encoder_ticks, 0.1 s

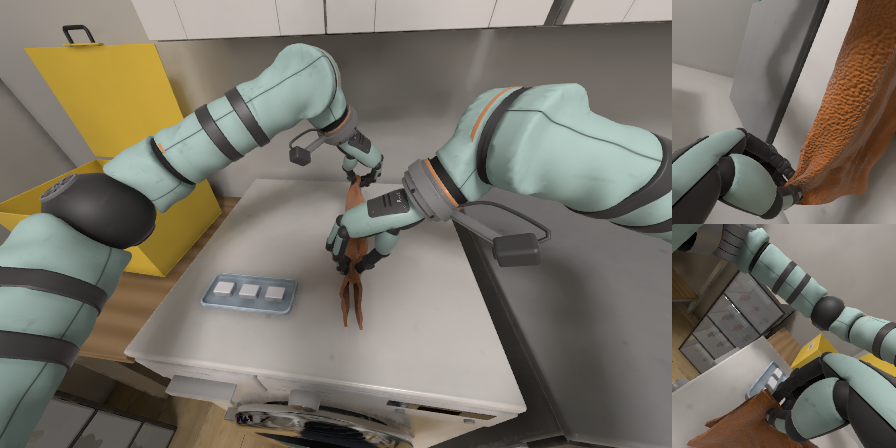R joints 100 57 -51 117 129 -71 12, 427 11 238, 0 17 -99, -3 98 17, 3, tips 14 34 103, 18 51 105, 4 49 104. L joints 108 42 -55 78 114 -89 -12, 641 14 238, 42 16 -89, -2 99 17, 3, tips 13 -33 103, 18 -50 104, 4 -49 105. Torso joints 121. Base. Head 6 24. Camera 245 10 470, 74 10 -66, 10 -99 -3
3190,2694,1465,3374,3516,1243,2185,3,14,34,103,18,51,105,4,49,104,3273,2522,1418,2932,3343,1033,1907,3,13,-33,103,18,-50,104,4,-49,105,121,0,0,2048,2117,2320

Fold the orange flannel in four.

3190,2694,1465,3373,3516,1243,2184,0,14,46,98,17,40,101,4,46,103,3274,2521,1418,2932,3343,1033,1907,0,15,-47,98,17,-41,101,3,-46,103,121,0,0,2048,2116,2320
